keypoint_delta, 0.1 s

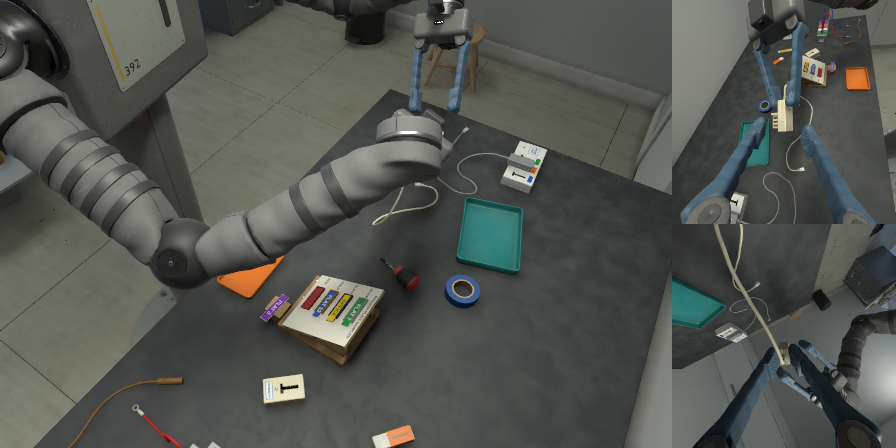R 162 552 675, 27 53 81, -80 -34 49, 15. L 184 544 739, -11 66 -75, -85 33 41, 56. Camera 792, 1 77 64, 100 -1 0

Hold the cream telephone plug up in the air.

R505512492480475523509477507 L479514524525481468520457483
